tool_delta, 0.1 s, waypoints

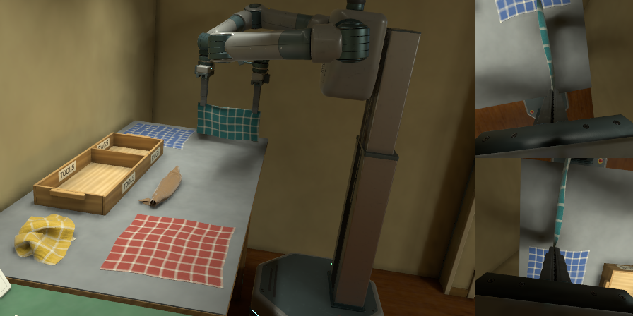R -104 437 1895, 0 100 0, -18 0 -98, 2. L 121 436 1853, 0 100 0, 19 0 98, 2. Base. Camera 604, 3 34 94, 99 -10 0

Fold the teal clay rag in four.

R499504499499500495498 L500506500500500495498 B500501500
